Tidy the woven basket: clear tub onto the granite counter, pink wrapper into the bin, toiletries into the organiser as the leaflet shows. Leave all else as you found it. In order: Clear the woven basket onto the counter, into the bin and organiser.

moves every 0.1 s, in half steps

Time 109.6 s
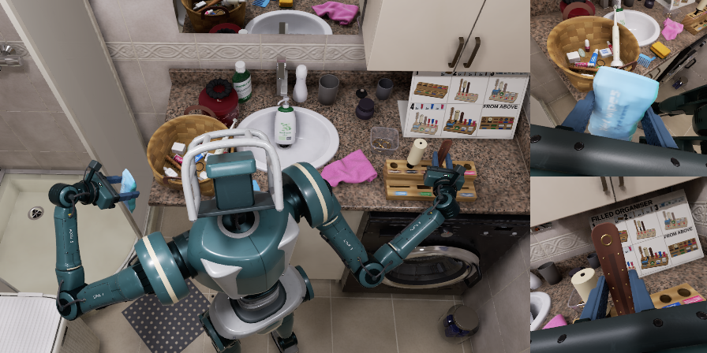C557 R641812467519519596598501480029e571827375 L394802434560562550564500423061e365816350

R498500500
hold
R501502510504500498500
R500502534512502497500
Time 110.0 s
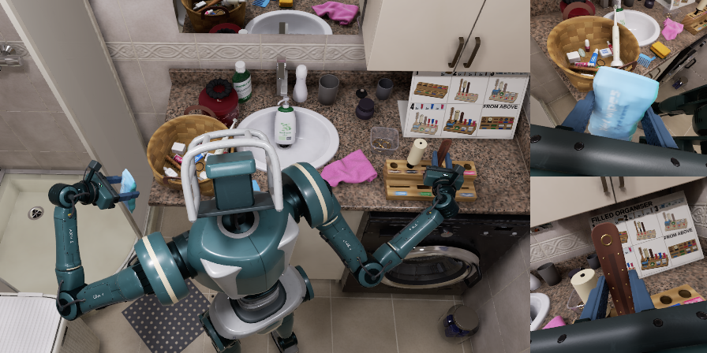C557 R641812468520516597598501480029e571827375 L393802434560562550564500423061e365816350

R500504552519502496500
R501504557519502494500
R503510545517502496500
R501518524
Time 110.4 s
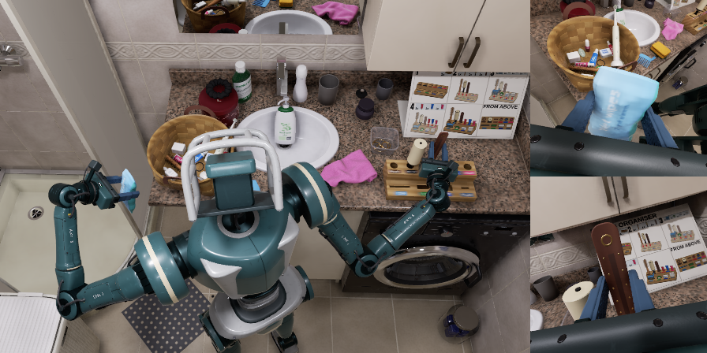C557 R641814479521503598598501479029e570834385 L393802434560562550564500423061e365816350

R499520508
R500512502500500500500
R500504500
hold
hold
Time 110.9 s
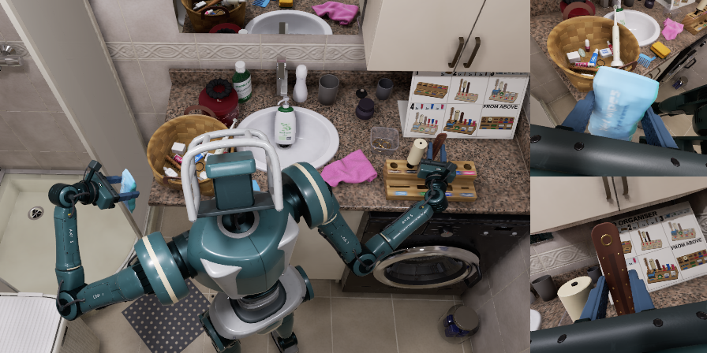C557 R641816480521503598598501479029e568835387 L393802434560562550564500423061e365816350

R502502500
R502506500500500498500
R502508500
R502510498
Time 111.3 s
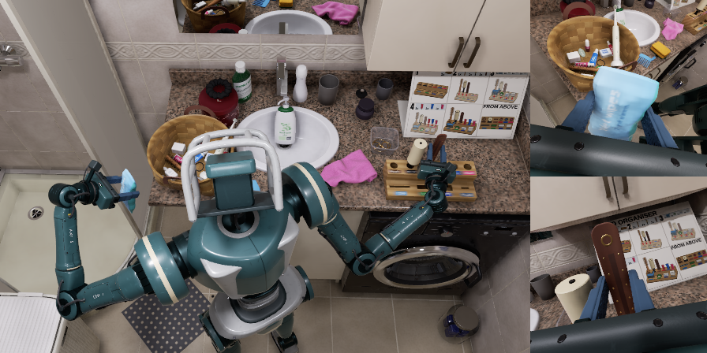C557 R641818480521503598598500479029e568836387 L393802434560562550564500423061e365816350

R502510498
R500512500
R500512500
R500512500
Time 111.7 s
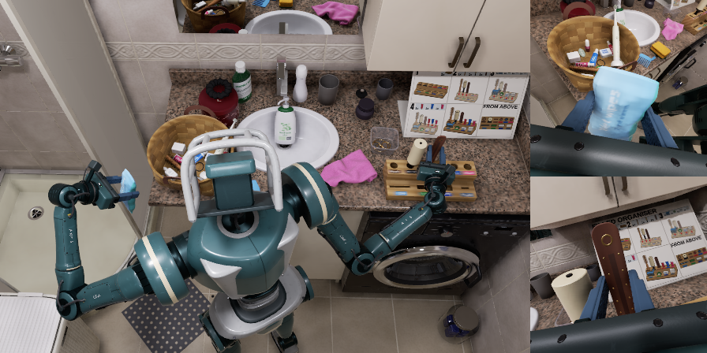C557 R641820479521503598598500479029e567836388 L393802434560562550564500423061e365816350

R502512500
R502510500
R500510500
R500512500
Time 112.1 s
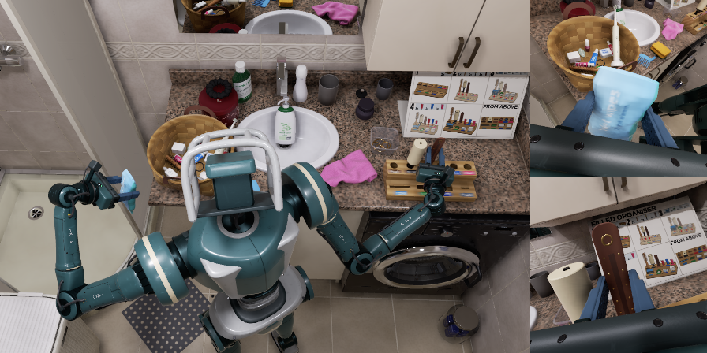C557 R641822479521503598598500479029e567837389 L393802434560562550564500423061e365816350

R502512500
R502512500
R502510500
R500512500
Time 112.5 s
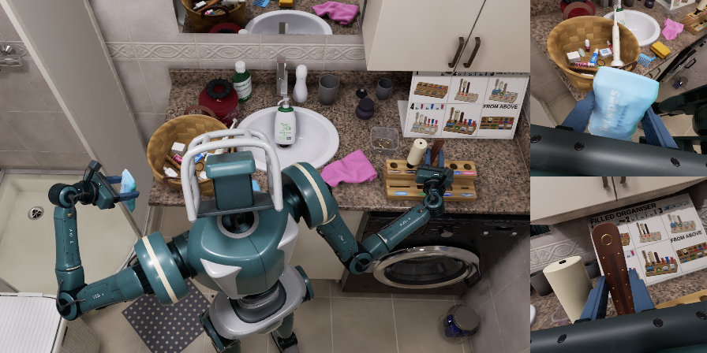C557 R641824480521503598598500479029e566838389 L393802434560562550564500423061e365816350

R502512498
R502512500e493508509
R502510500
R502510500
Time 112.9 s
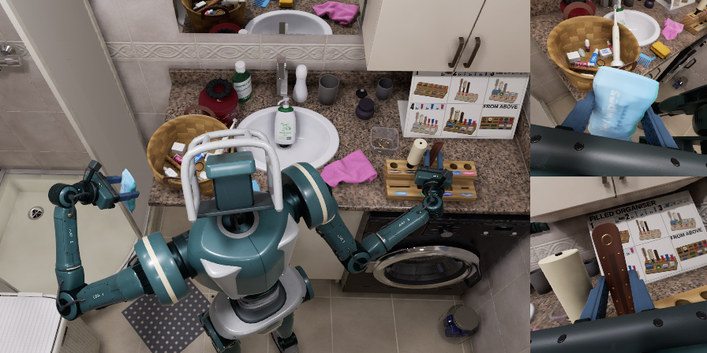C557 R641827480521503598598500479029e565839391 L393802434560562550564500423061e365816350

R502512498
R502512498
R500500500500500500500
R500494500
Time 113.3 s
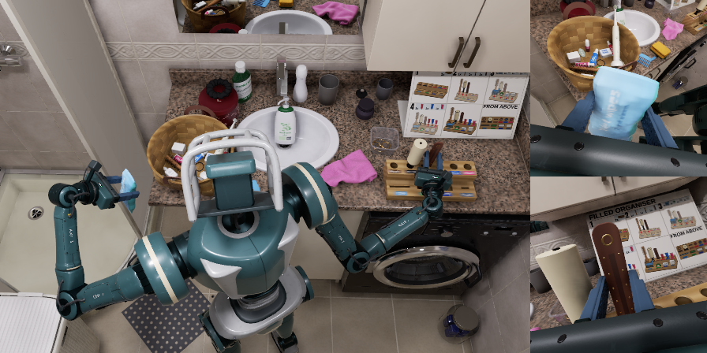C557 R641828480521503598598501479029e564839391 L393802434560562550564500423061e365816350

hold
hold
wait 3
R502504498500502498500
R502508498
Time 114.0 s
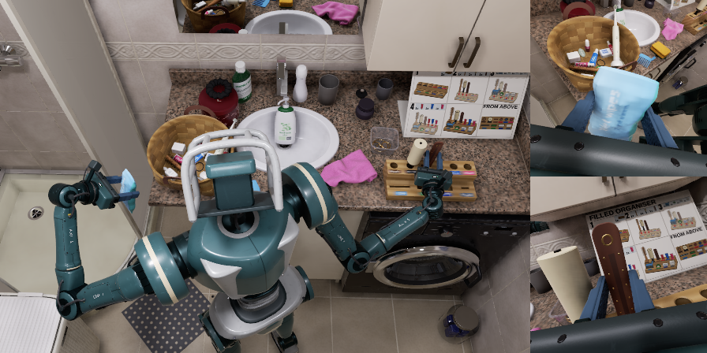C557 R641828480521503598598500479029e564839391 L393802434560562550564500423061e365816350

R502512500
R502512500
R502512498
R502512498
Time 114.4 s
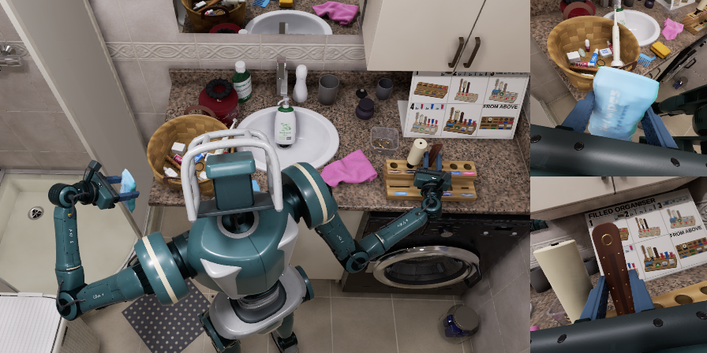C557 R641830480521502598598500479029e564840392 L393802434560562550564500423061e365816350

R502514498
R502514498
R502514498
R502500500500500500500
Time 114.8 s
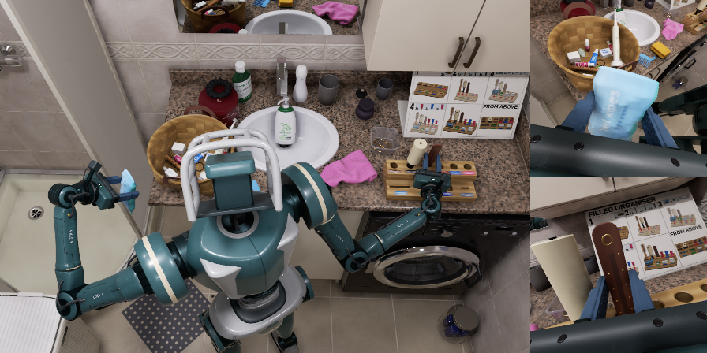C557 R641831480521502598598500479029e563840392 L393802434560562550564500423061e365816350

hold
hold
hold
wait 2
R502500498
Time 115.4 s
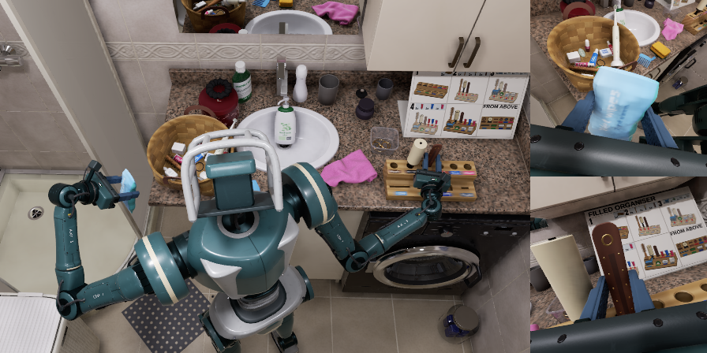C557 R641831480521502598598500479029e563840392 L393802434560562550564500423061e365816350

R500502498500502500500
R500504498
R500508500
R500512500
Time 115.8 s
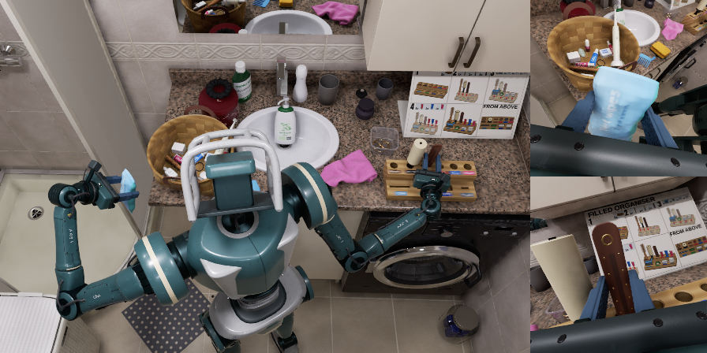C557 R641831480521502598598500479029e563840392 L393802434560562550564500423061e365816350

R500516498
R500516498
R500500500500500500500
hold
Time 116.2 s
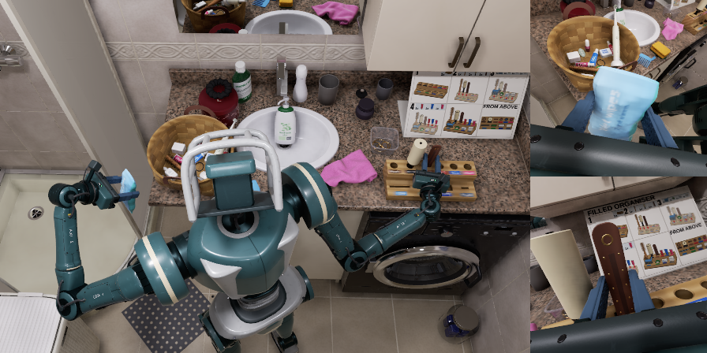C557 R641832480521502598598500479029e563840392 L393802434560562550564500423061e365816350

hold
hold
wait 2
R500500498498500500510
R500500498498500500509
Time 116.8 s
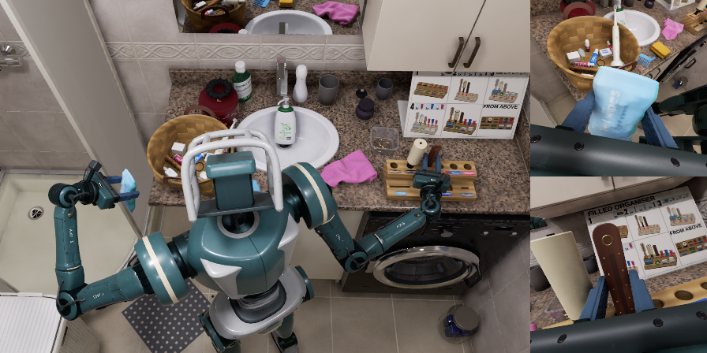C557 R641832480521502598598500479035e563840392 L393802434560562550564500423061e365816350

hold
hold
hold
hold
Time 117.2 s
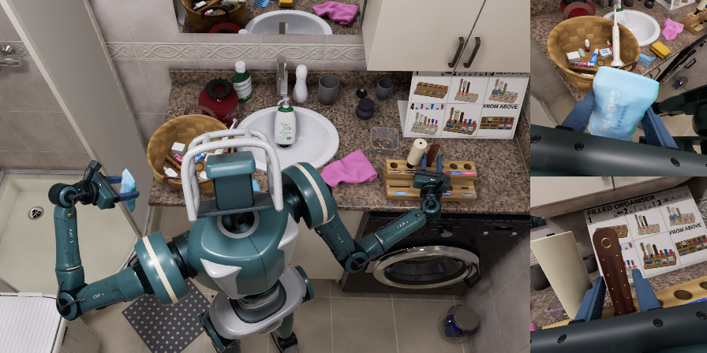C557 R641832479521503598598500479038e563840392 L393802434560562550564500423061e365816350

hold
Re509488479
Re519476458
R500500500e526468451
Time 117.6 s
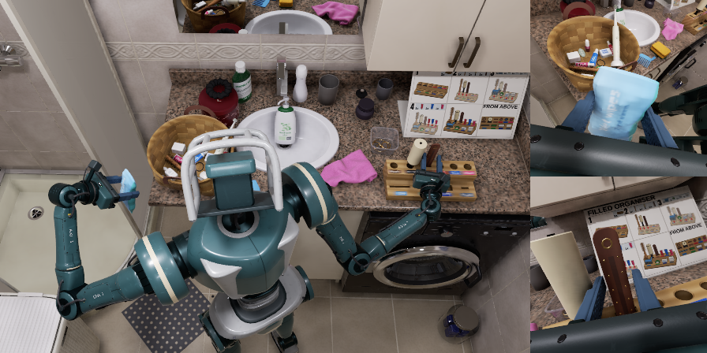C557 R641832479521503598598499479038e565837387 L393802434560562550564500423061e365816350

Re525466455
R500500502500500502500e527464459
Re526464465
R498496486e514470467
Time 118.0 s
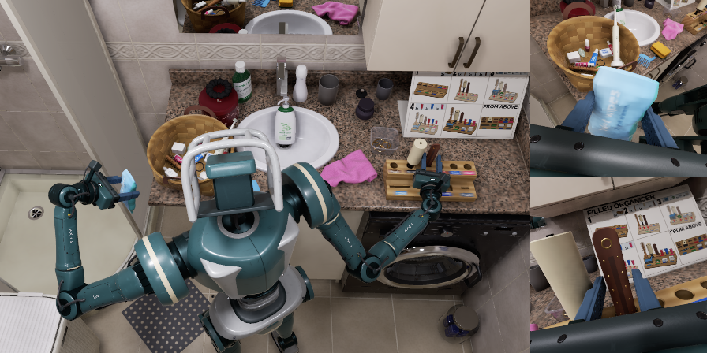C557 R641832480521503598598500479038e571830379 L393802434560562550564500423061e365816350

R498486451e491480459
R486480432e473488453
R464484445e461494451
R441490473e453498456
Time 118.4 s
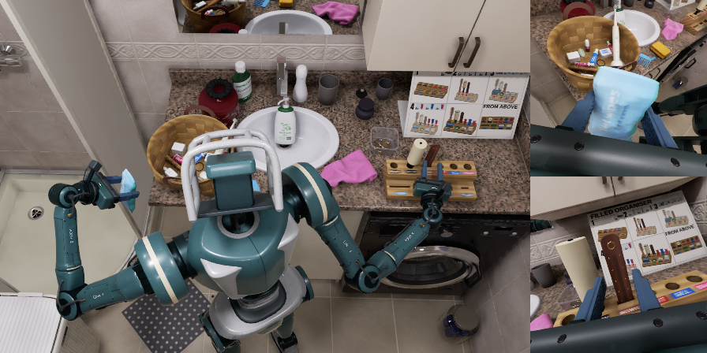C557 R637829468522503598598500478038e566827369 L393802434560562550564500423061e365816350

R414496494e442502459
R397498504e436502460
R390500511e438500465
R391500519498496500500e454490466
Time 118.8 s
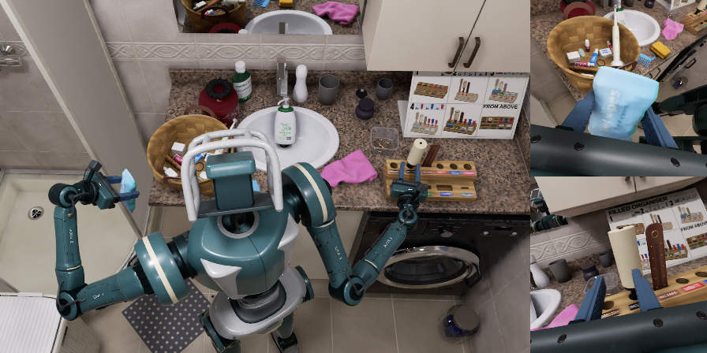C557 R617828468522503598598500478038e554827360 L393802434560562550564500423061e365816350

R394502530492490499500
R398502543484484500500
R403504555478476501500e589420478
R411506558474474501500e619406500
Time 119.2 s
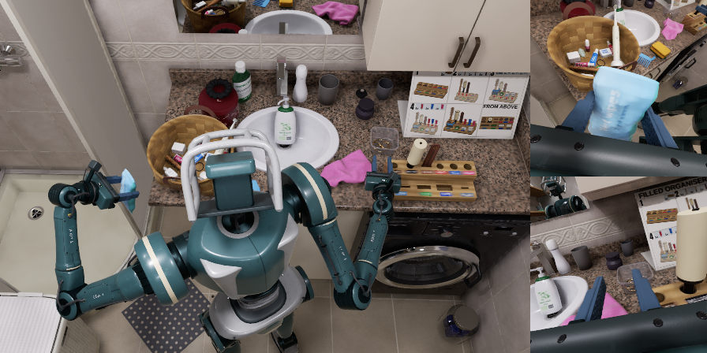C557 R594828477511513599599498489038e560815353 L393802434560562550564500423061e365816350

R428506548478476499500e599430518
R439502539484480500500e551484528
R447500538486484500500e510540535
R440500545482482500500e494574554
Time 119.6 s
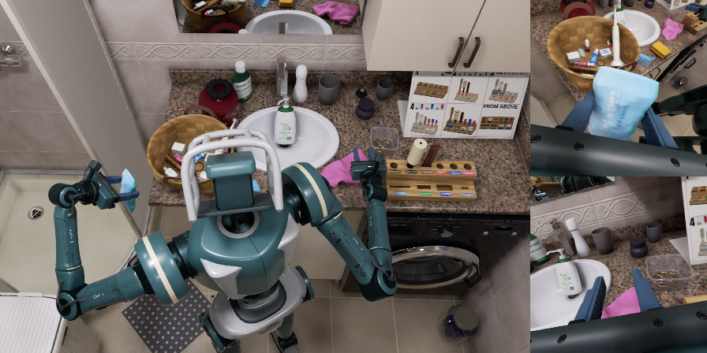C557 R580829486496526596600497505038e573811359 L393802434560562550564500423061e365816350

R423502553476474499500e497588578
R409500556472472499500e517570595
R403498551472472499500e543534598
R400496543478472499500
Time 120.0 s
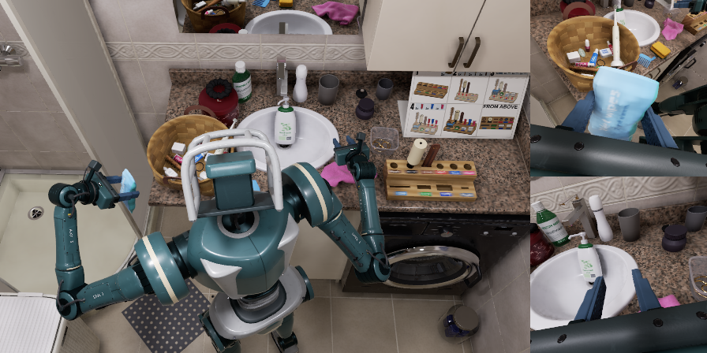C557 R562829498479544587597499524038e576825378 L393802434560562550564500423061e365816350

R397492538486474498500
R396490532492476497500
R392488526494476497500
R389486521494474497500
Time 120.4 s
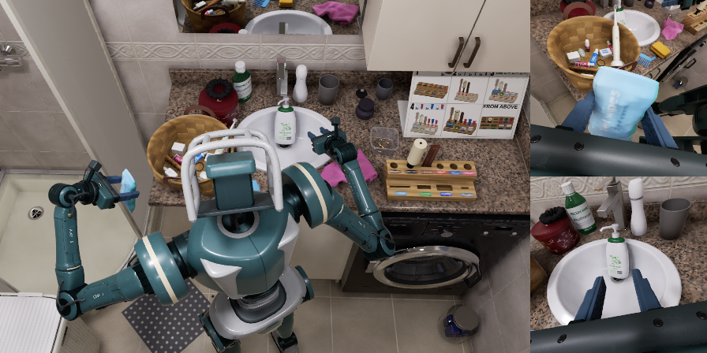C557 R539827505464551578591500541038e582827397 L393802434560562550564500423061e365816350

R387486517496474498500
R386488513496476498500
R384488507494476497500
R385490499490478497500
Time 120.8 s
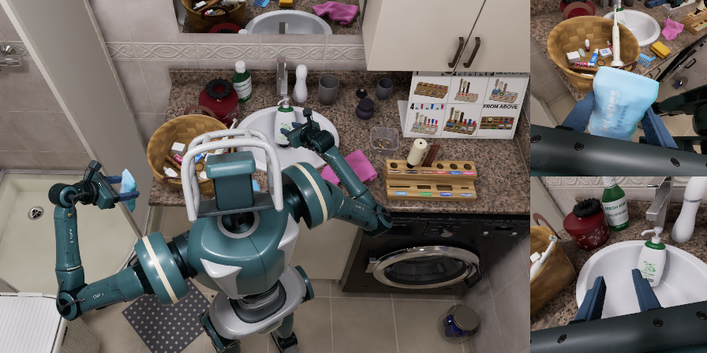C557 R514824508452554569582500557038e583828418 L393802434560562550564500423061e365816350

R386494493487480494500
R389498485483484490500
R396500480479488488500
R398500474478492485500
